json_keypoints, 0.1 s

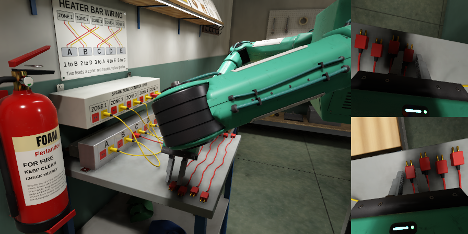R 499 -243 22, 0 -50 -87, -100 1 0, 27. L 502 233 23, 0 51 -86, 100 0 0, 27. Base. Camera 272 812 424, 35 -89 -30, -93 -38 3
{"right": {"points": [499.0, -182.4, 125.9, 522.3, -242.8, 22.2, 475.5, -242.4, 22.0]}, "left": {"points": [502.1, 172.7, 126.2, 525.8, 233.3, 22.7, 479.1, 233.3, 22.5]}, "base": [0.0, 0.0, 0.000]}

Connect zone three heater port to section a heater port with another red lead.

{"right": {"points": [500.7, -183.9, 119.4, 524.1, -244.2, 15.7, 477.4, -243.8, 15.4]}, "left": {"points": [503.5, 173.6, 119.7, 527.5, 234.1, 16.2, 480.8, 234.2, 16.0]}, "base": [-0.1, 0.0, 0.000]}
